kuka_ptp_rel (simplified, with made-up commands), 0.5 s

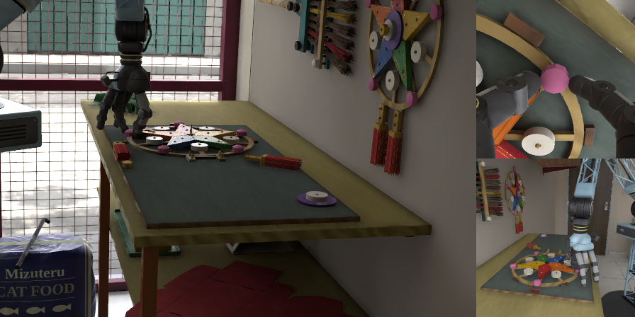R joints 11 38 36 116 -37 39 -44, 616 170 42, 0 -3 -100, -6 100 -3, 28, tips 0 -28 175, 30 95 176, 0 24 177, -30 95 176. Torso joints 467. Base. Camera -670 -1577 517, 68 69 -25, 72 -69 5

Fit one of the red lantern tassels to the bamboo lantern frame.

PTP_REL {A1 0.67, A2 -0.95, A3 0.95, A4 0.03, A5 0.78, A6 0.91, A7 -1.02}
GRIP(38.7)
SET_thumb({thumb_x 0.0, thumb_y -6.0, thumb_z 0.2})
SET_index({index_x 0.0, index_y 21.7, index_z -12.7})
SET_middle({middle_x 0.0, middle_y 7.7, middle_z 1.8})
SET_ring({ring_x 0.0, ring_y 21.7, ring_z -12.7})
